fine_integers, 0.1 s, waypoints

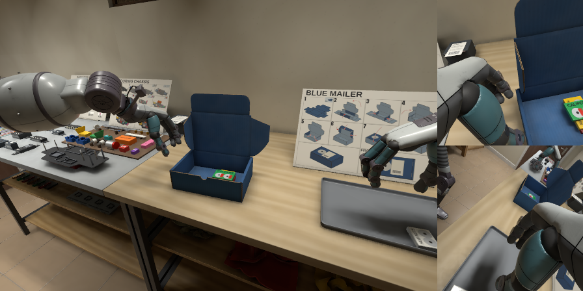R 632 -470 984, 0 0 -100, -8 100 0, 65, tips 21 15 153, 30 101 155, 6 101 155. L 626 149 981, 5 -38 -92, -98 -19 3, 64, tips 21 -16 153, 30 -101 155, 6 -101 155. Base. Camera 116 -264 1279, 82 38 -43, 40 -92 -4
63155,-46991,98351,1235,-31372,-30,6511,2120,1526,15321,2954,10086,15471,571,10068,15463,62642,14917,98148,21968,-18009,4156,6429,2141,-1592,15336,2953,-10056,15487,600,-10066,15469,0,0,0

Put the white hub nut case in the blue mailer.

62808,-53691,98351,1159,-31317,-127,5877,2174,1827,15322,2954,9837,15471,571,9946,15462,62497,14833,98041,21964,-17999,4119,6408,2128,-1636,15338,2955,-10141,15487,598,-10045,15464,-11,-29,-2
